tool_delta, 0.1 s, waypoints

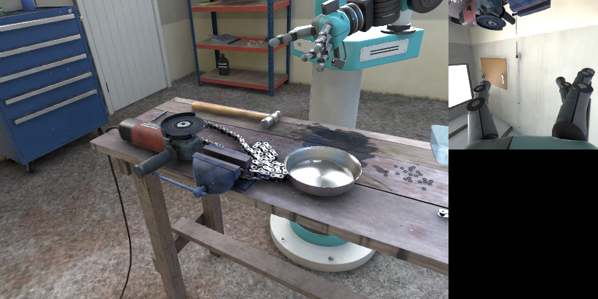R 121 152 645, -90 26 -35, 38 7 -92, 104, tips 0 -61 122, 19 83 111, 0 59 124, -19 83 111. Camera 404, -4 50 86, 100 8 0

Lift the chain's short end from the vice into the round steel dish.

R521520527497520510476t500513499i500503498m500486499r500503498
